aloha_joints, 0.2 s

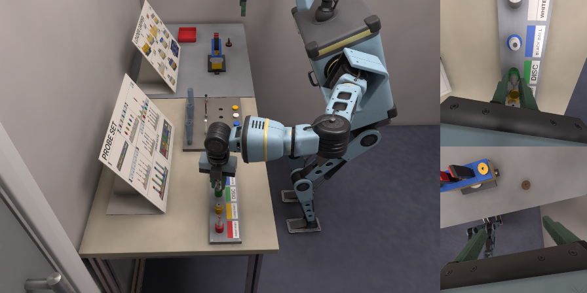R joints 24 110 20 113 115 -96 28, 380 -441 218, 0 0 -100, 0 -100 0, 110. L joints 133 69 -112 82 -83 84 89, 511 524 51, 0 0 -100, -98 20 0, 22. Torso joints 404. Base. Camera 516 1237 935, -1 -71 -70, -100 2 0
[2.324, 1.207, -1.962, 1.427, -1.455, 1.466, 1.560, 0.20, 0.410, 1.919, 0.343, 1.973, 2.000, -1.676, 0.497, 1.00, 0.404, 0.000, 0.000, 0.000]

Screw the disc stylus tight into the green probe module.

[2.333, 1.204, -1.979, 1.425, -1.448, 1.459, 2.082, 0.20, 0.407, 1.918, 0.342, 1.974, 1.998, -1.674, 0.497, 1.00, 0.405, 0.000, 0.000, 0.000]
